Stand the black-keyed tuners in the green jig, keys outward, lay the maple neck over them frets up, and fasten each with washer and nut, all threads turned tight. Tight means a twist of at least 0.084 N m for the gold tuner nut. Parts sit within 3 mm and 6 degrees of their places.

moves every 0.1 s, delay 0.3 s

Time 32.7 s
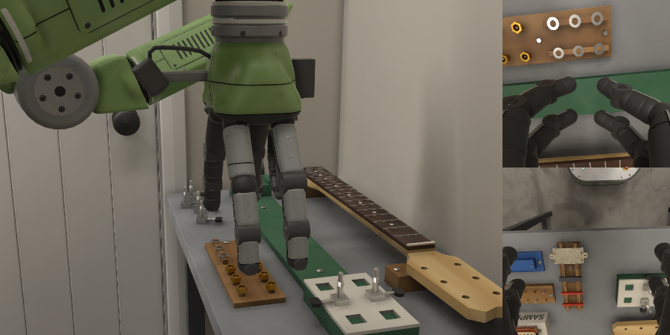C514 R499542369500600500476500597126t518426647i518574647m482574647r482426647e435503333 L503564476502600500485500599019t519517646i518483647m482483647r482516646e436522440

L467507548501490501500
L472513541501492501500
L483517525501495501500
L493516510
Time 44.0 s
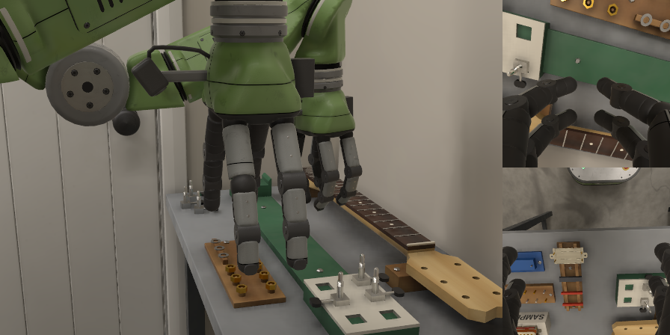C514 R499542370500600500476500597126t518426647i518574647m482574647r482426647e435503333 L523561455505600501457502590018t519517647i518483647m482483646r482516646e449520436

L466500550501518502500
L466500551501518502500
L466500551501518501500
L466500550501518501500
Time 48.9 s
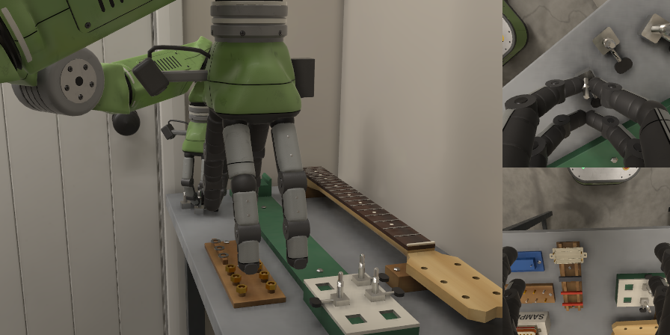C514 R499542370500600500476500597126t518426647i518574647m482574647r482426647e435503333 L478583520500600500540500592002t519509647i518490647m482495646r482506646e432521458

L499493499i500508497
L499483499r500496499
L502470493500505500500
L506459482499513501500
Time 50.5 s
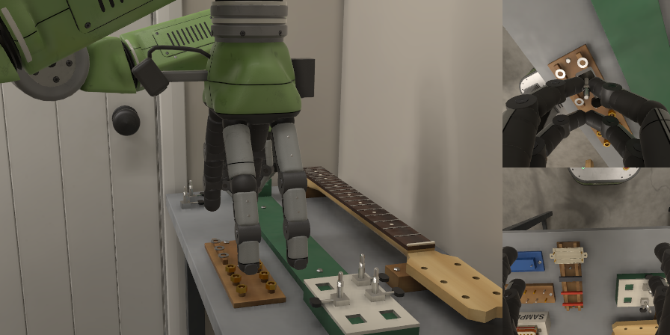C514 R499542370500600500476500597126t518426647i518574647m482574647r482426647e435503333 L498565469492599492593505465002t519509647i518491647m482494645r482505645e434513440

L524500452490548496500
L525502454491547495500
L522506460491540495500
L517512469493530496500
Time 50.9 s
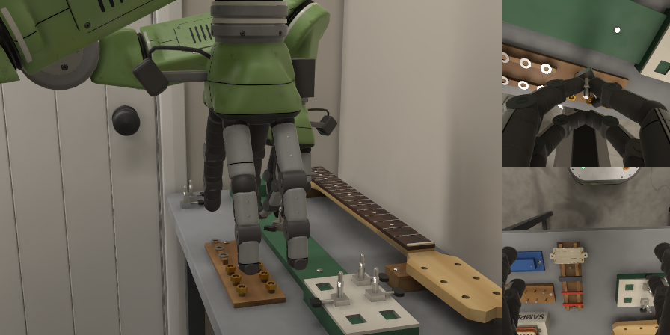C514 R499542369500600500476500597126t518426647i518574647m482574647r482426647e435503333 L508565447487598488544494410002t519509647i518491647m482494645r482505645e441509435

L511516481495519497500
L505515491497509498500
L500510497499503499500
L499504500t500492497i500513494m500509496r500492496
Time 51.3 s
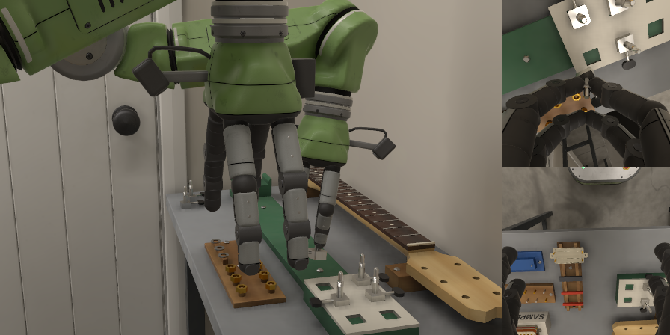C514 R499542369500600500476500597126t518426647i518574647m482574647r482426647e435503333 L518568429484598485485482403002t519509647i518491647m482494645r482505645e451506432

Lt500494498i500509496m500505498r500496498
Lt500495499i500508497m500504499r500497499
Lt500495498i500507497
hold
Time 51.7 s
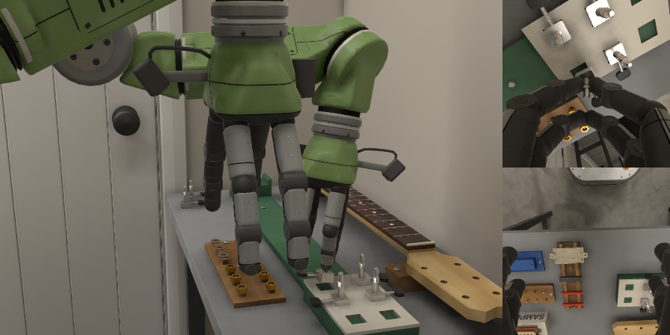C514 R499542369500600500476500597126t518426647i518574647m482574647r482426647e435503333 L519573427484597484476480405002t519509647i518491647m482494645r482506645e452507431

hold
L499499501
hold
hold
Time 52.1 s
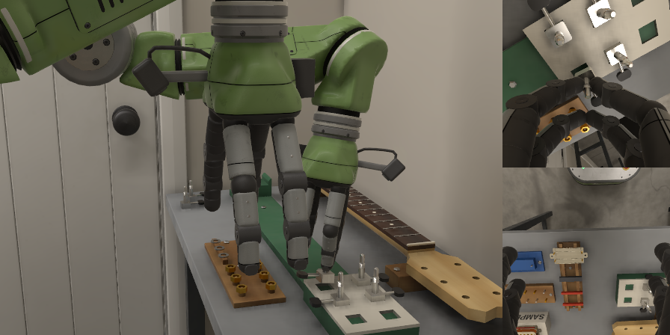C514 R499542369500600500476500597126t518426647i518574647m482574647r482426647e435503333 L519573427484597484476480405003t519510647i518490647m482494646r482507646e452508431

hold
L499503500499501502500
L500506501497501504500
L500505501
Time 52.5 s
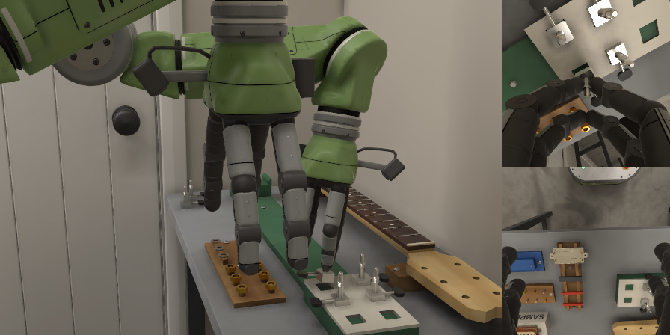C514 R499542369500600500476500597126t518426647i518574647m482574647r482426647e435503333 L519573427484597484476480405003t519510647i518490647m482494646r482507646e452507431

L500502501
hold
L499499501
L499500501
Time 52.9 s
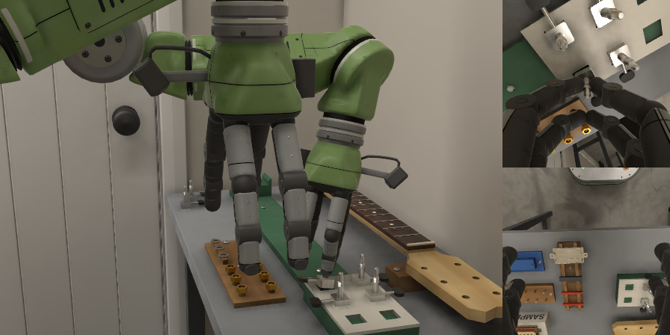C514 R499542369500600500476500597126t518426647i518574647m482574647r482426647e435503333 L519575428480596481476477406003t519510647i518490647m482494646r482507646e455507432

L500500501501500499500
L499500499505500497500
L497501497508500495500
L496502495510500494500
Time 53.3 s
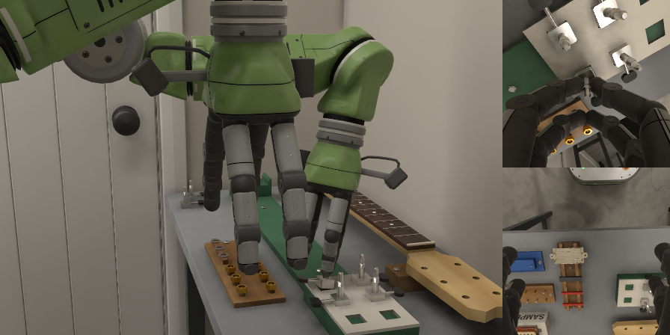C514 R499542369500600500476500597126t518426647i518574647m482574647r482426647e435503333 L520576428481596481476477406003t519510647i518490647m482494646r482507646e455507432

L496501495510500494500
L496501496507500496500
L498501498504500498500
L499501500502500499500
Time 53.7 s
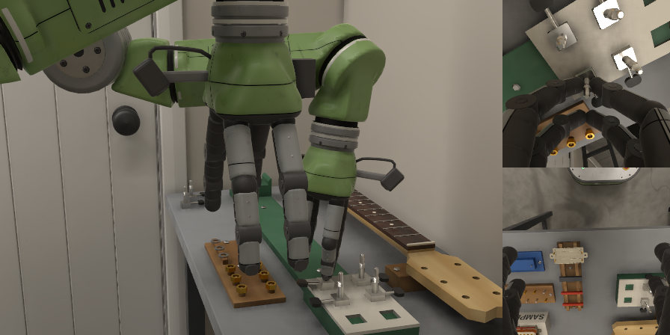C514 R499542369500600500476500597126t518426647i518574647m482574647r482426647e435503333 L519576427488599493475491404003t519510647i518490647m482494646r482507646e450509429

hold
L499500500
hold
Lt500496499i500506498m500503499r500497499
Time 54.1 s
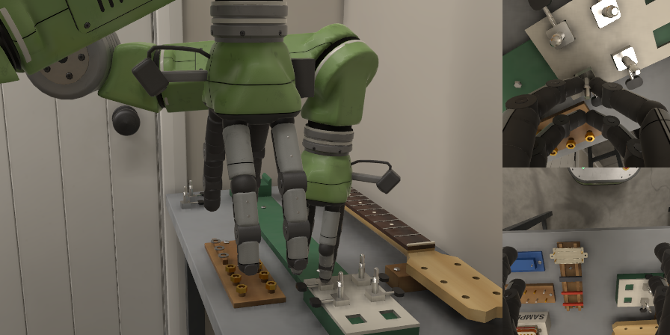C514 R499542369500600500476500597126t518426647i518574647m482574647r482426647e435503333 L519577427491600499475497403003t519510647i518491647m482494646r482507646e447511427

Lt500499499i500502499m500501499r500499499
Lt500501500i500499500m500499500r500501500
Lt500501500i500499500m500499500r500501500
Lt500502500i500498500m500498500r500502500
Lt500503500i500498500m500497500r500503500
Lt500505500i500494500m500493500r500506500
Lt500505500m500492501r500507501
Lr500506501
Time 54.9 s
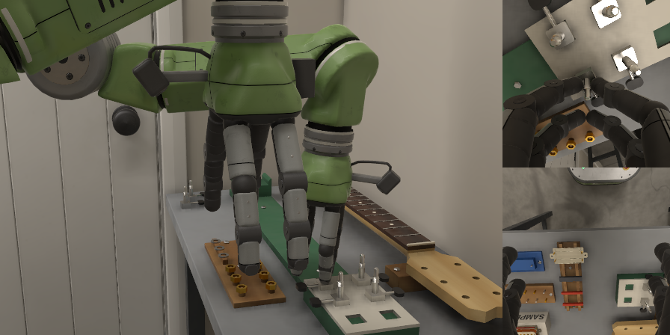C514 R499542369500600500476500597126t518426647i518574647m482574647r482426647e435503333 L519577427491600499475497403007t519512647i518489647m482492646r482508646e447511427

Lt500501499r500504500
Lm500498500
hold
Lr500501500
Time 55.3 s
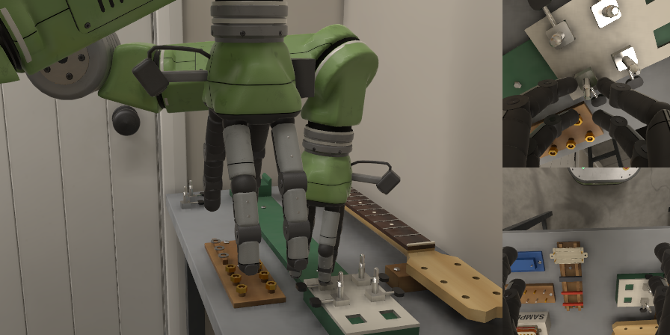C514 R499542369500600500476500597126t518426647i518574647m482574647r482426647e435503333 L519577427491600499475497403018t519517647i518483647m482485647r482515647e447511427

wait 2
L499488500
L497477502500497500500
L489472515502484500500
L480473530504470500500
L474482540505460499500
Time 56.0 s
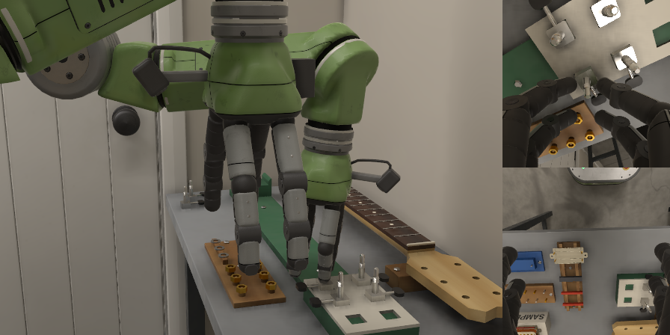C514 R499542369500600500476500597126t518426647i518574647m482574647r482426647e435503333 L519575427491600499475497403018t519517646i518483647m482483647r482517646e447510427

L472494546506454499500
L472500549506451499500
L473501549506450499500
L475501550506451499500
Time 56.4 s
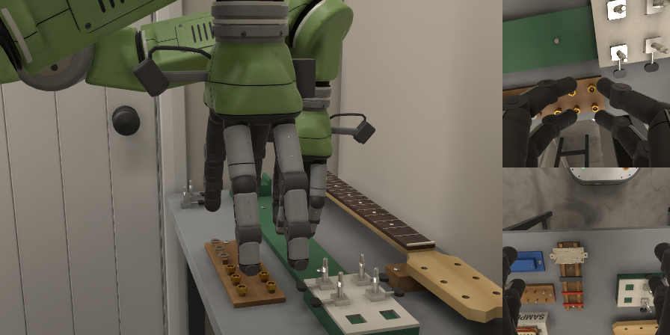C514 R499542369500600500476500597126t518426647i518574647m482574647r482426647e435503333 L512564438493600500515501401018t519517646i518483647m482483647r482517646e440509430

L476501551506451498500
L476501552506450497500
L475502553506450497500
L476501555506451497500
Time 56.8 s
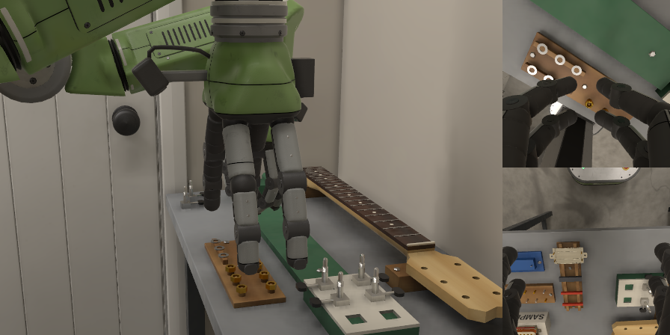C514 R499542370500600500476500597126t518426647i518574647m482574647r482426647e436503333 L500564459494600503578507437018t519517646i518483647m482483647r482517646e431513434

L477501556506451496500
L477500558506450496500
L476500559505451495500
L475500560505451494500
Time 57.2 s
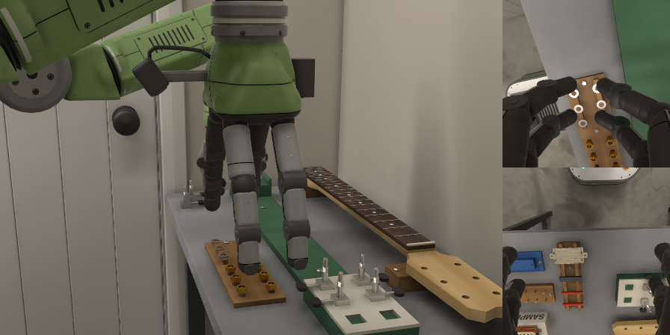C514 R499542369500600500476500597126t518426647i518574647m482574647r482426647e435503333 L490565483495600507600505508018t519517646i518483647m482483647r482517646e428517439

L475501559505452494500
L477506554505457495500
L479512546504464496500
L487516528503478497500
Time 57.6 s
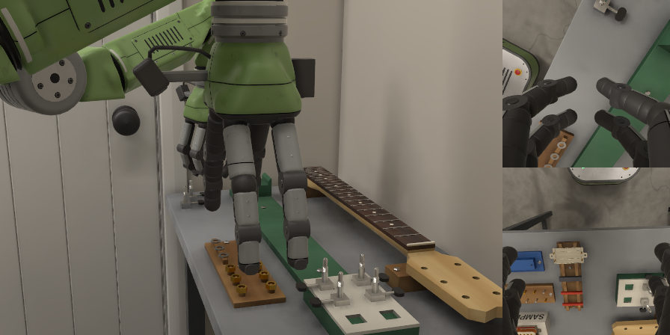C514 R499542370500600500476500597126t518426647i518574647m482574647r482426647e435503333 L480565509496599510567495574018t519517646i518483647m482483647r482517646e429519448

L494516511502490498500
L498509502
hold
hold
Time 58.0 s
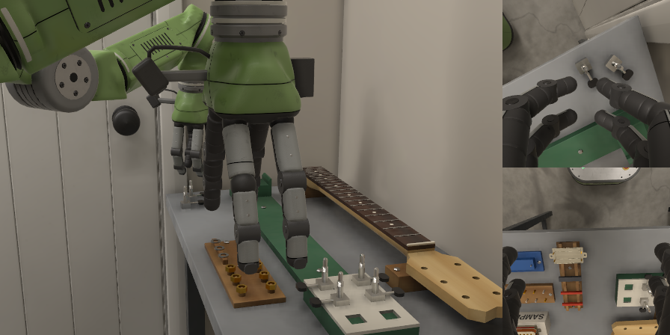C514 R499542370500600500476500597126t518426647i518574647m482574647r482426647e435503333 L472570528497599512522489597018t519517646i518483647m482483647r482517646e430520457

hold
hold
hold
L499507499
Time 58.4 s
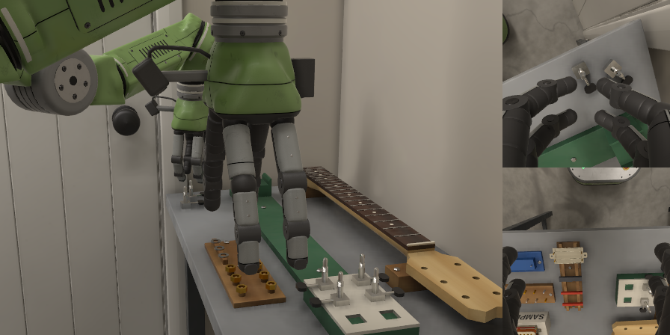C514 R499542370500600500476500597126t518426647i518574647m482574647r482426647e435503333 L471573529497599513519487597018t519517646i518483647m482483647r482517646e430521457

L499516499
L499520499
L499519499
L499514499
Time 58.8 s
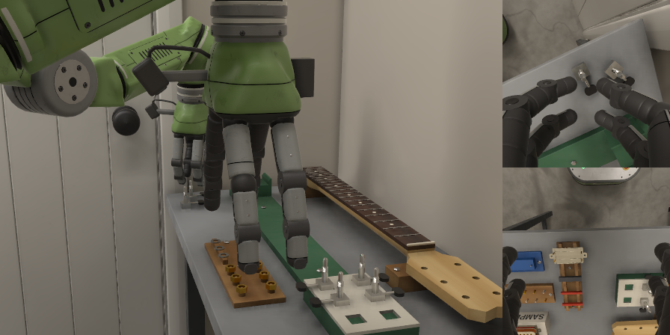C514 R499542370500600500476500597126t518426647i518574647m482574647r482426647e435503333 L471574529497599513519487597018t519517646i518483647m482483647r482517646e430521457

L499508499
L499503499
L499500499
hold
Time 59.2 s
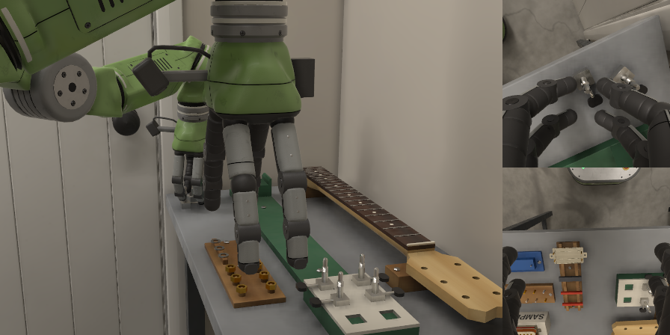C514 R499542370500600500476500597126t518426647i518574647m482574647r482426647e435503333 L471583529497599513519488597018t519517646i518483647m482483647r482517646e429523457

hold
hold
hold
L500499498
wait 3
Lt500496500i500506500m500505500r500496500
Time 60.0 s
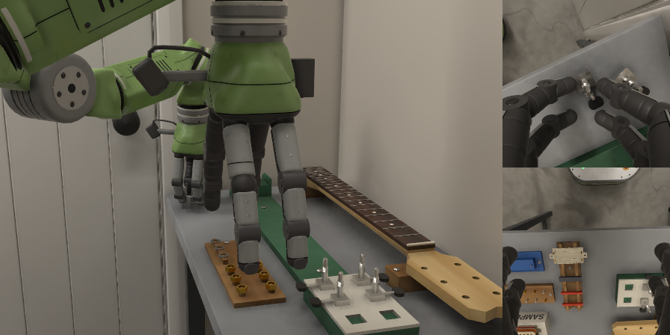C514 R499542370500600500476500597126t518426647i518574647m482574647r482426647e435503333 L471584529497599513519487597018t519517646i518483647m482483647r482517646e429523457

hold
Lt500496500i500506500m500505500r500495500
Lt500496500i500506500m500505500r500495500
Lt500496500i500506500m500505500r500495500
Lt500495500i500506499m500505500r500495500
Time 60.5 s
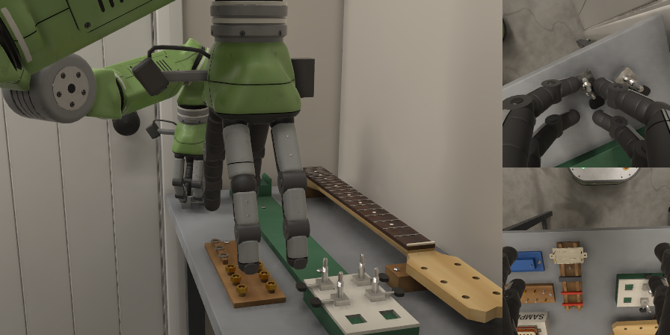C514 R499542370500600500476500597126t518426647i518574647m482574647r482426647e435503333 L471584529497599513519487597010t519513646i518488647m482487647r482514646e429523457

Lt500501500i500501499m500506500r500495500
Lr500495500
Lt500496498i500507497m500503498r500497498
L499499499t500491497i500512496m500508496r500493496
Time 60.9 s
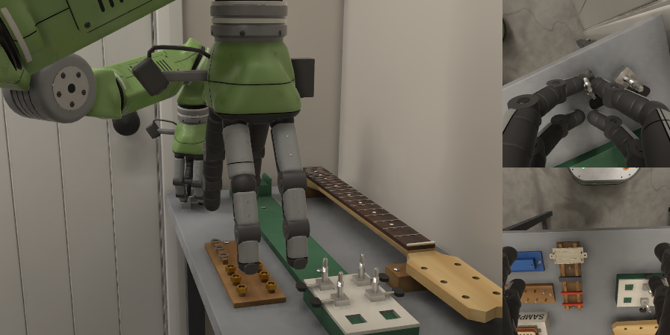C514 R499542370500600500476500597126t518426647i518574647m482574647r482426647e435503333 L471583529497599513519487597005t519511647i518490648m482492647r482509647e429523457

Lt500488496i500516494m500512493r500488494
Li500516493r500488494
Lm500512494
hold
